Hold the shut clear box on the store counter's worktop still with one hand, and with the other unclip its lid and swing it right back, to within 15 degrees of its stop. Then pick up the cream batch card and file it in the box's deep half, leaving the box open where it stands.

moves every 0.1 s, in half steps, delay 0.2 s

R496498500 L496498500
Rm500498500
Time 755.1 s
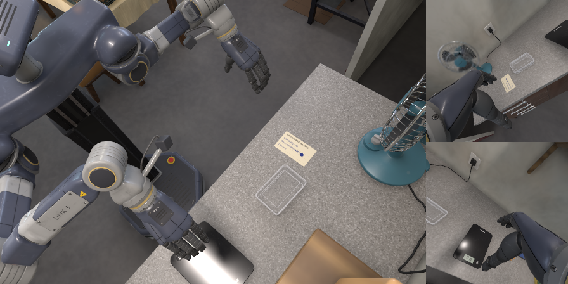C564 R460668279500600500575500434096t515488623i521606624m504606625r487607622l472604602e377643257 L496678382500600500425500566096t515512623i521394624m504394625r487393622l472396602e455677455

Ri498500500m500481499r500489501l500498501
Ri496500500m500456485r500458494l502476507
Ri495500500m502444462r502436467l506446496
Rm502458456r503449447l507439468
Ri498500500m502482468r502476456l504462454
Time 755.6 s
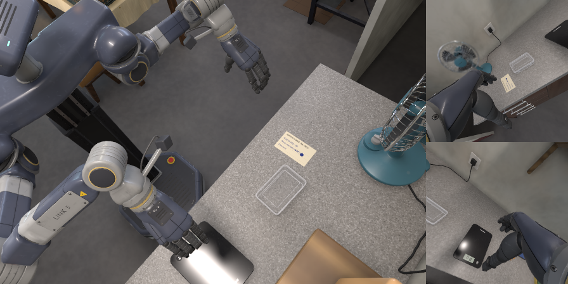C564 R460668279500600500575500434086t515488623i518605624m504573618r487578620l473590608e377643257 L495678382500600500425500566096t515512623i521394624m504394625r487393622l472396602e455677455

Rl502488463
Rm500499494l500500483
Rm500500496r500501495l501500494
Rr500500498 Lt507496501i500497499m500499500
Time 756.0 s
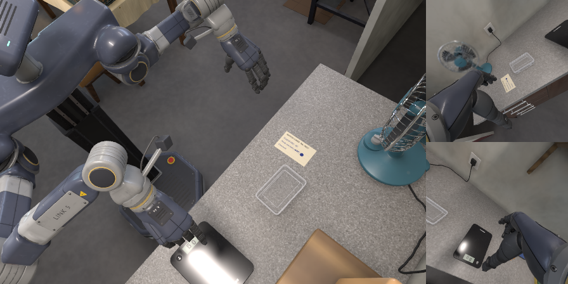C564 R460667279500600500575500434072t515488623i516605624m506544578r490539571l478539563e377643257 L495678382500600500425500566096t515512623i521394624m504394625r487393622l472396602e455677455

Rr500500498 Lt537473501i501491496m500491499r500496499
Rr500500499 Lt558443487i503475486m500478495r498487495l497496497
Lt551418467i505470479m500461483r496472485l494491493
Lt511412453i505470475m500464479r496469480l490484486
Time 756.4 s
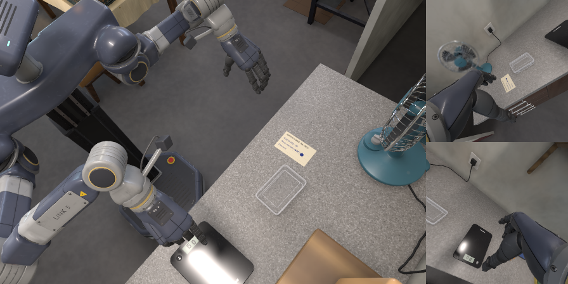C564 R460668279500600500575500434072t515488623i516605624m506544575r490540568l479539559e377643257 L495678382500600500425500566095t538499625i522390622m504388625r487391621l472396602e455677455

Lt486438463i503484485l491484485
Rr500500499 Lt480468481i501495495m500491491r499491492l494492492
Lt489490495i501498498m501499499
Lt494502506i501508507m500530520r500513510l499501500
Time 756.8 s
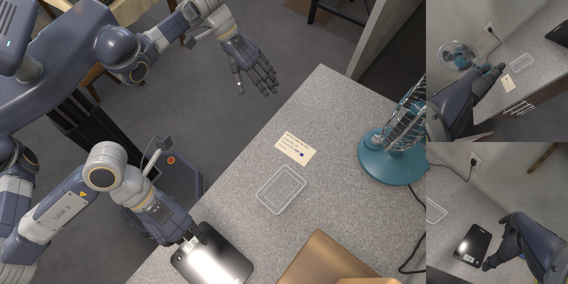C564 R460668279500600500575500434072t515488623i516605624m506544575r490540567l479539559e377643257 L495678382500600500425500566035t566404579i526359601m504349604r483358601l462382591e455677455

Lt490511513i502518514m501586517r503561520l502525513
Lt483517516i502527518m501607475r506598492l511566504
Lt476516511m501578444r506587450l516577471
Lt483511505i501512506r504544439l511551452
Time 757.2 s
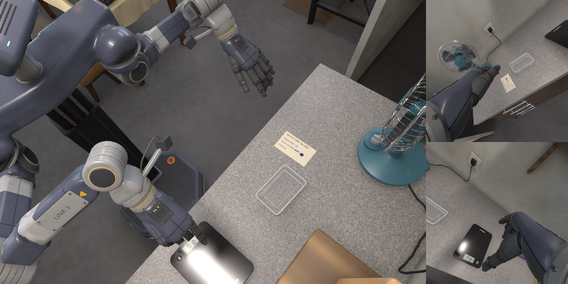C564 R460668279500600500575500434072t515488623i516605624m506544575r490540566l479539559e377643257 L495678382500600500425500566001t554406587i528372611m505407627r485396620l463397602e455677455

Lt491507502i500506503r501507462l507516461
Lt498503500m500500493l503500486
Lt500503501m500499494l501499495
R504512502504500496500 L496510492498502498500t500502500l501500498
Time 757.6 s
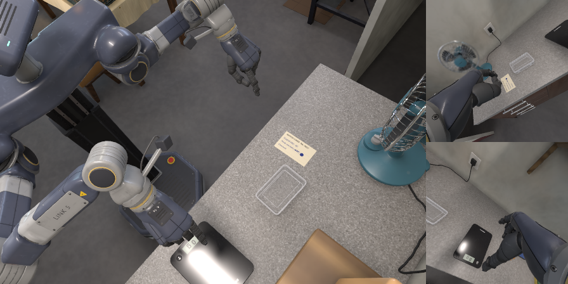C564 R460668279500600500575500434072t515488623i516605624m506544575r490540566l479539559e377643257 L495678382500600500425500566000t533420594i529389621m505461569r490463560l477464559e455677455

R516530508508500492500 L494528480494506494500l500500498
R528548512514502486500 L490548468488512492500t499500500l500500498
R538564516518502480500 L488562458484514490500
R542574518522502478500e504564488 L489572452484516488500e470590486
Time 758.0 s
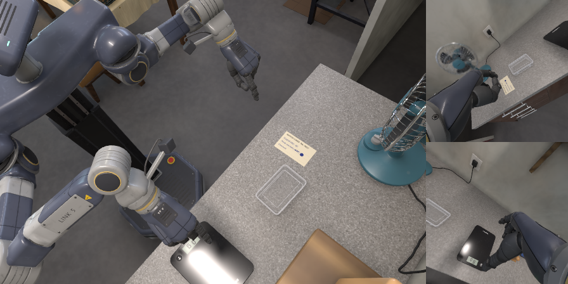C564 R463672280504600504575500434072t515488623i516605624m506544575r490540566l479539559e377646256 L495682379502600497427504569000t533422594i529390622m505460564r490462559l478463556e455681455

R546580521524502478500e502568490 L489578450482518488500e460596480
R548582521524504476500e504576494 L487580448482518486500e450604471
R548582523522504476500e504580498 L487580446480518486500e440604463
R548582523522502476500e502584504 L487578446480518486500
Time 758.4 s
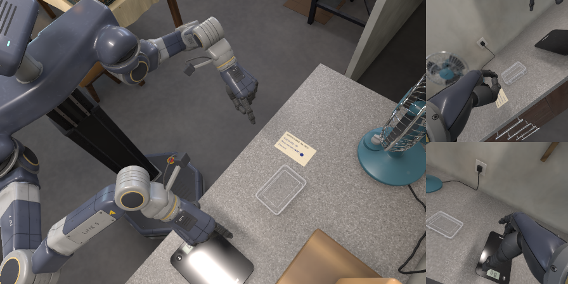C564 R474689285519596521573500432072t515488623i516605624m506544575r490540566l479539559e378660254 L494699368509598483438519576000t532422594i529390622m505460564r490462559l478463555e449700452

R548584523524502476500e500584508 L489580448482518486500
R548584523524504474500e500582514 L489580448482518486500
R548584523524504474500e500584520 L489582448480518488500e413592407
R548584523522502476500e504580528 L493582448482518488500e409590371
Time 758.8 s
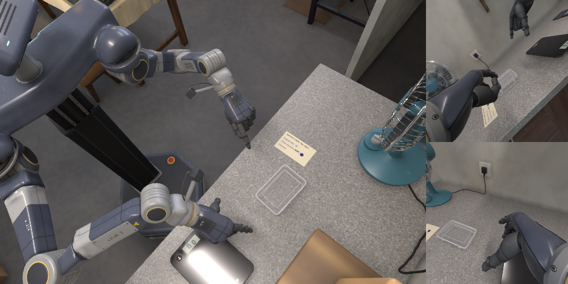C564 R486707291536586537572500431072t515488623i516605624m506544575r490540566l479539559e379677254 L492717355516593468452536580000t532422594i529390622m505460564r490462559l478463555e434722442

R546586521520502480500e506576534 L497582448486516488500e418568359
R542586520516504484500e510566538 L503580452490512490500e435540373
R536586522512502488500e514556540 L508578458492508494500e461522408
R526574522506502492500e514542536 L512570468496506496500e483508452
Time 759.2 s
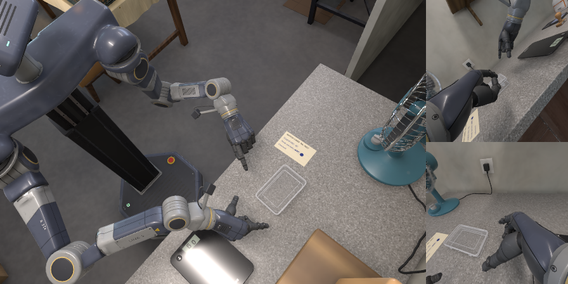C564 R497725296549572549571500429072t515488623i516605624m506544575r490540566l479539559e380695260 L492735344519587454465550579000t532422594i529390622m505460564r490462559l478463555e415740417

R518560518502502496500 L514556478498502498500e498502484
R510538510 L510534488e504500498
R502514504 L502512496e504500502
R498500500 Le504500502
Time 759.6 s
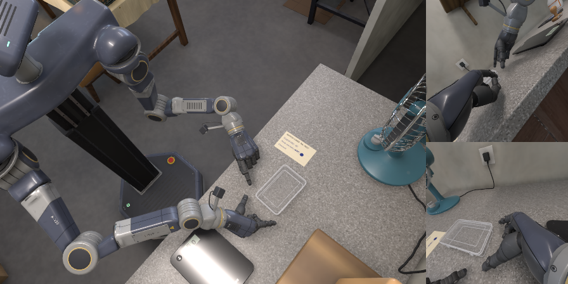C564 R503741300552568552570501429072t515488623i516605624m506544575r490540566l479539559e382704268 L495749337519585451469553579000t532422594i529390622m505460564r490462559l478463555e409742404

hold
hold
hold
hold
R496496500 L496496500
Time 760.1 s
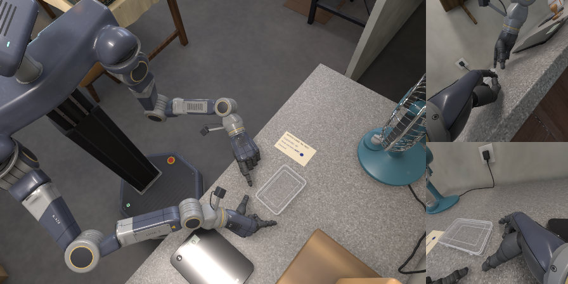C564 R503741301552568552570500429072t515488623i516605624m506544575r490540566l479539559e383705269 L495750336520585451469553579000t532422594i529390622m505460564r490462559l478463555e409743404

hold
hold
hold
R504506506500500498500 L502504498
R512514510 L506508494
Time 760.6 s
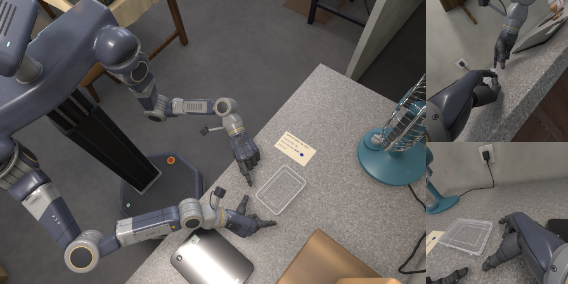C564 R503741300552568552570500429072t515488623i516605624m506544575r490540566l479539559e383705268 L495750336520585451469553579000t532422594i529390622m505460564r490462559l478463555e409743403

R516520512 L508510490e516498510
R518518512 L510510492e516498506
R514514512 L508508492
R510508512 L506506494
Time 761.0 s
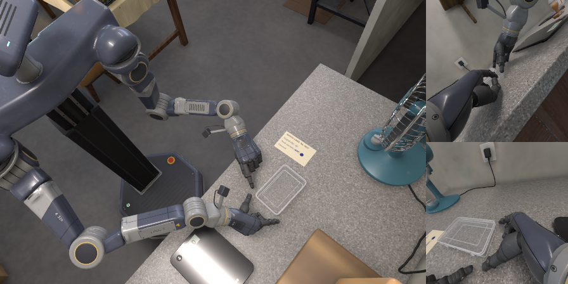C564 R506745302553567552570500429072t515488623i516605624m506544575r490540566l479539559e385706271 L497751335520585451469553579000t532422594i529390622m505460564r490462559l478463555e411742405

R504504508
hold
hold
R496498500500498500500
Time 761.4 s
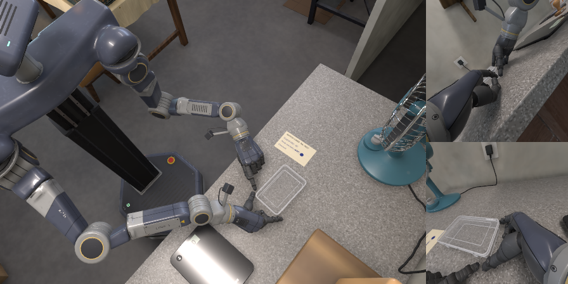C564 R509747305553567552570500429072t515488623i516605624m506544575r490540566l479539559e388706274 L499753334520585451469553579000t532422594i529390622m505460564r490462559l478463555e413742406

hold
R498498500t500508501i500492501 L498498498
Rt500512501i500489501 L500500496
Rt500508501 L502500496
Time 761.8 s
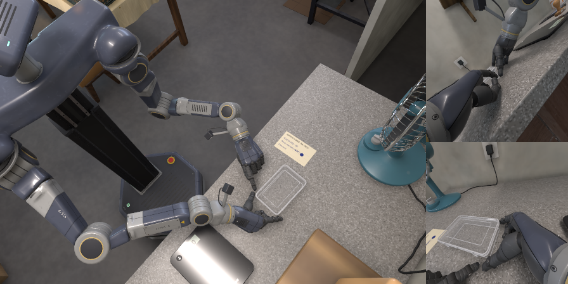C564 R509746305552567552571500429072t515488623i516605624m506544575r490540566l479539559e388706274 L499753334520585451469553579000t532422594i529390622m505460564r490462559l478463555e413742406

L502500496
Rt500514502i500484502m500500498r500501498l500500499 L502500496
Rt501528501i501472501m500500497r500500497l500500498 L502500496
Rt501533500i501469500m500500497r500500497l501500497 L502500496
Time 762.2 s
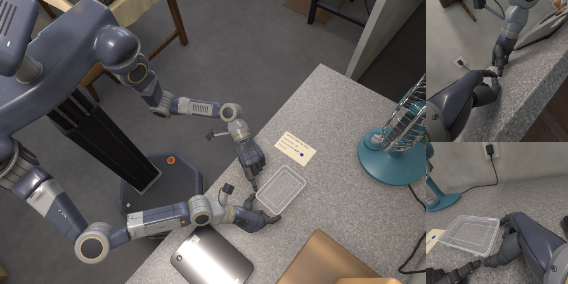C564 R509747305552567552571500429060t515495624i515597625m506544575r490540566l479539559e388706274 L499753333520585451469553579000t532422594i529390622m505460564r490462559l478463555e415742407

Rt501531500m500500497r500500497 L500500496
Rt502532499i502469499m500500497r500500497l501501497 L502498496498500500500
Rt502531500m500500497r500500497 L502498496
Rm500500497r500500497l500500498 L500500496
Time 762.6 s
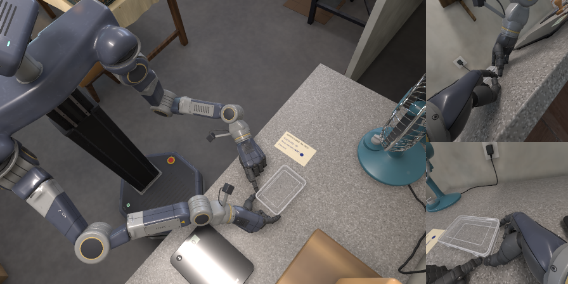C564 R509746305552567552571500429057t515497624i515595625m506544571r490540563l479539556e388706274 L500753332520585451469553579000t532422594i529390622m505460564r490462559l478463555e416742408

Rt501529500i501470500m500500497r500501497l500500498
Rm500500497l500500498 L498498500i500499499
Rt501530500m500500497r500501498l500501498
Rt501531499i502468499m501500497r500501498
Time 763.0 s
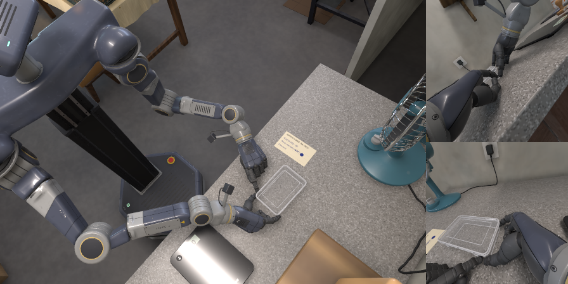C564 R509747305552567552571500429057t515498624i515595625m506544567r490540559l479540553e388706274 L501754331520585450469553579000t532422594i529391622m505460564r490462559l478463555e417741409

Rt501532499i502467499l500501499 Li499498499
Rt501533499m500501498r500501499l500501499 Li499499500
R496500500t501532500r499501499
Rt501531500i502468499l500501499
Rt501530499r499501499 Li499498500
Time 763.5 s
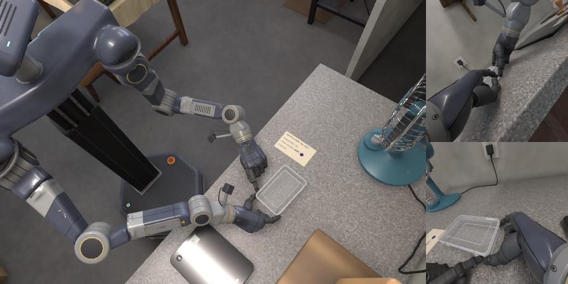C564 R509746305552567552571500429057t515498624i515595625m506545563r490542557l478541551e388706274 L501753331520585450469553579000t532422594i529391621m505460564r490462559l478463555e417741409

Rt501532499i502466499r500501499
Li499498499
Ri502467499 Li499497499
Rt500530499i502468499 L500492498
L500484496i499498499
L500476496i499497498
Rt499528500i501470500 L502472496
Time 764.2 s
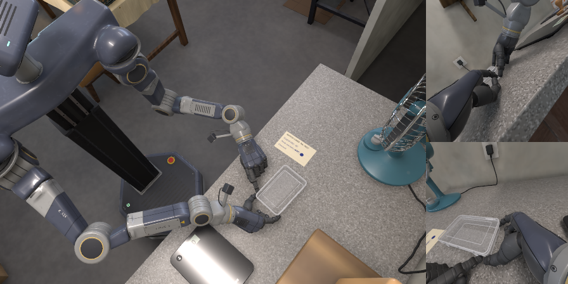C564 R509747304552567552571500429057t516498625i516596625m506545563r490543556l478542551e388706274 L501753331519585450469553579000t532422594i529391622m505460564r490462559l478463555e418741409

Rt499527500i501471500 L506466494
Rt497526500i501472500 L508460490
Rt497525500i502472500 L514458484
L520460478i499495498
